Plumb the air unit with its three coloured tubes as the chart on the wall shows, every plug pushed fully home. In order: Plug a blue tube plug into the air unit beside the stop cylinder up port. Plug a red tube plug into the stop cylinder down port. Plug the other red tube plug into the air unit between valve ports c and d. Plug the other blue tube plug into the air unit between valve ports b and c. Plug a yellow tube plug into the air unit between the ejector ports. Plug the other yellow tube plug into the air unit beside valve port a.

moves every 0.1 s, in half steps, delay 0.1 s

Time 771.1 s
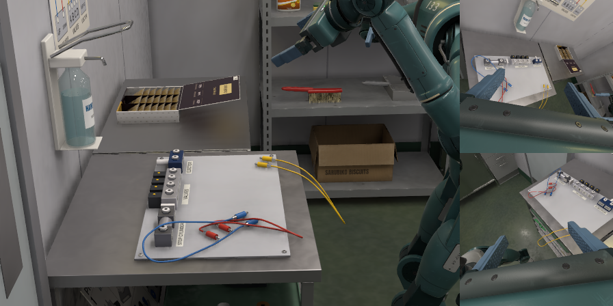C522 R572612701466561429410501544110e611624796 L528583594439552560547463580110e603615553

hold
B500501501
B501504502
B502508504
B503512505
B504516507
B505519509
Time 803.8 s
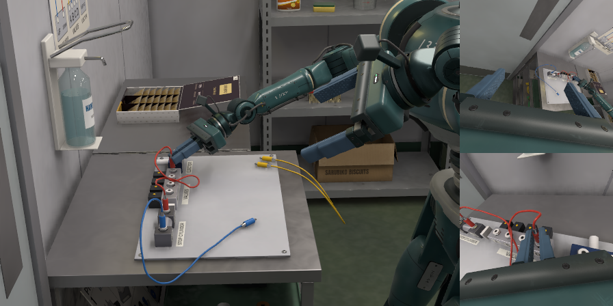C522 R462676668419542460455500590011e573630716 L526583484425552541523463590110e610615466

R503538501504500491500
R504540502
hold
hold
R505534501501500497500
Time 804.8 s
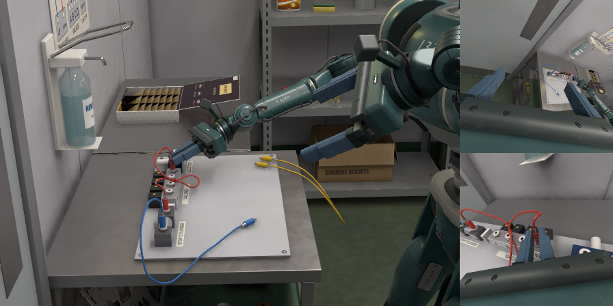C522 R462676668415532458456500590011e577638713 L526583485425552541523463590110e610615466

R501512502
R501518502
R501524502502500496500
R500530500503500494500
R501532502
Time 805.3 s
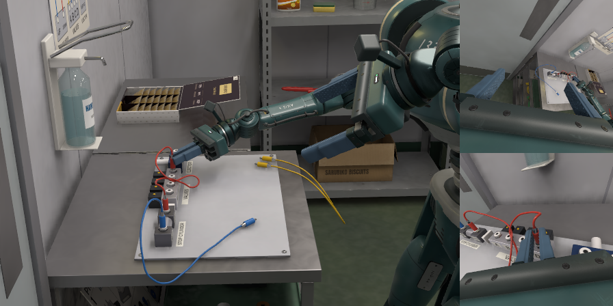C522 R463676669414527457456500590011e581646708 L526583484425552541523463590110e610615466

R501526502
hold
hold
R501516502501500497500
R501506502499500498500
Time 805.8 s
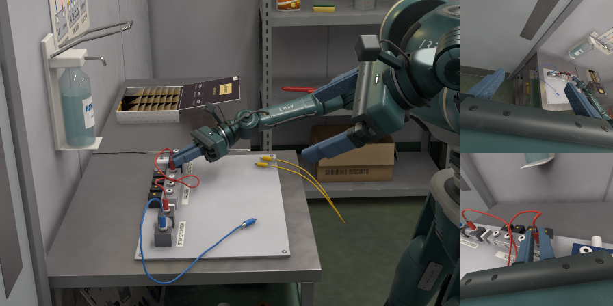C522 R463677668414528458456500590011e581646708 L526583484425552541523463590110e610615466

R501500502
R501498502
R501496502500500500500
hold
hold
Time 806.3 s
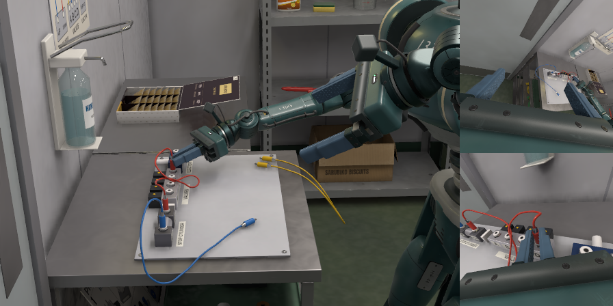C522 R462677668414528457456501590011e581646708 L526583485425552541523463590110e610615466

R500498500501500502517
R500500500
R500500500500500500500
hold
hold
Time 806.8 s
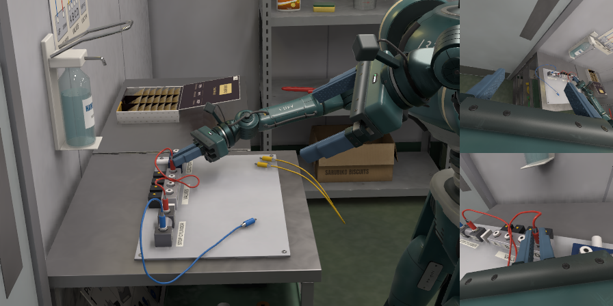C522 R463677668414527457456500590011e581646708 L526583485425552541523463590110e610615466

hold
hold
hold
R521490509
R538480513e527464542
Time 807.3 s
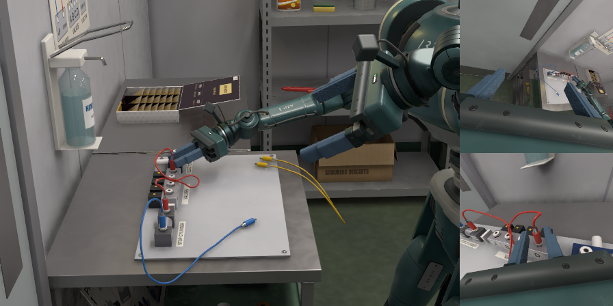C522 R463677669414527457456500590028e582645710 L526583485425552541523463590110e610615466

R530478499503498498500e506442550
R518484492506496494500e482426548
R515492503505500493500e477416544
R517492497505500493500e472416532
R517492493505498493500e469420523
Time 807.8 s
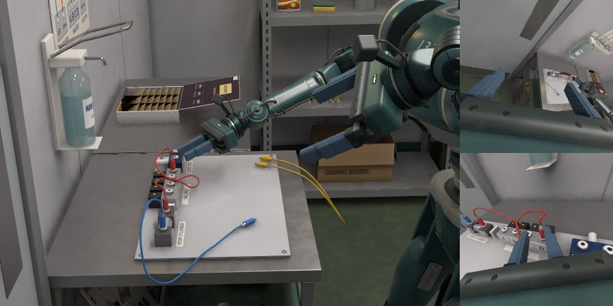C522 R469673670415531458455499589028e581630720 L526583484425552541523463590110e610615466

R517496506507500492500e474420520
R518498515507502492500
R517496509507502492500
R516496500507500492500
R513494495509500488500
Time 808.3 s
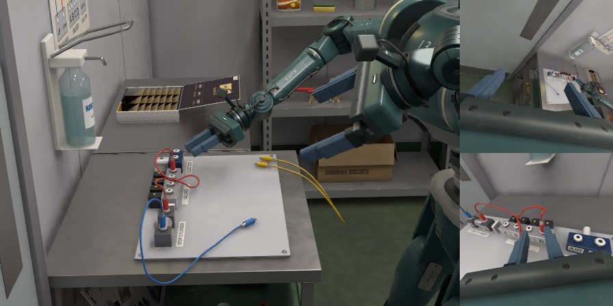C522 R474671671417539461456497590028e575611725 L526583485425552541523463590110e610615466

R515494489512500484500
R515494489513500483500e474438494
R516496491513500483500e474444492
R516496488515500482500e473440486 Le500500500
R514494487515502482500e471436482
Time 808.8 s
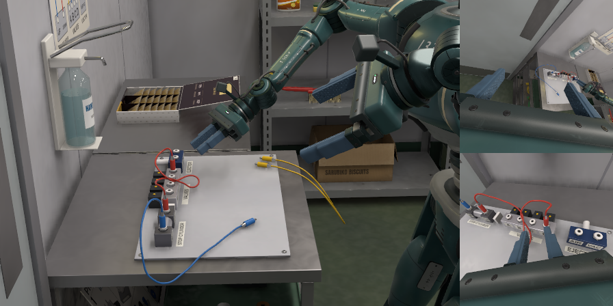C522 R478668668424555466455493589028e568593723 L526582485425552541523463590110e610615466

R516494484517502478500e462432471
R517492478518500476500e467438471
R519494477519500473500e468452468
R521498472521500472500e465456465
R527496459526498464500e452446445
